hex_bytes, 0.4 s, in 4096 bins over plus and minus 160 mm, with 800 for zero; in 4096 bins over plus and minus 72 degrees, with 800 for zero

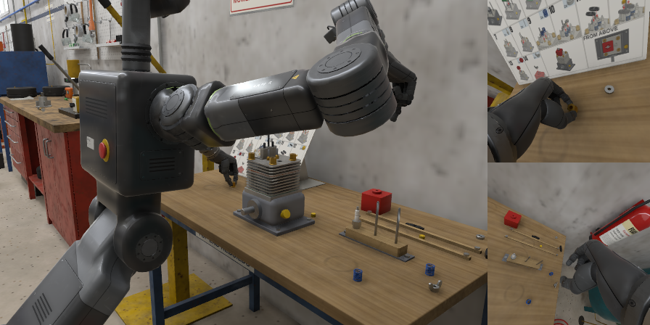R 302 119 871, 0 100 -1, 93 0 38, 14, tips 14 27 124, 15 68 125, 7 43 74, -10 40 66, -22 39 59. L -47 453 1498, 22 97 -14, -54 0 -84, 4, tips 15 -33 124, 16 -60 125, 7 -44 66, -10 -41 58, -21 -40 53. Base. Camera 1233, 0 24 97, 100 1 0

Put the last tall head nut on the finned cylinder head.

800800800800800800DAD80080080080080080080080080080080080080080080083B7FC736800800800FFF8008008008008008008017F27E57F57F27E97FB7F47F5800800800
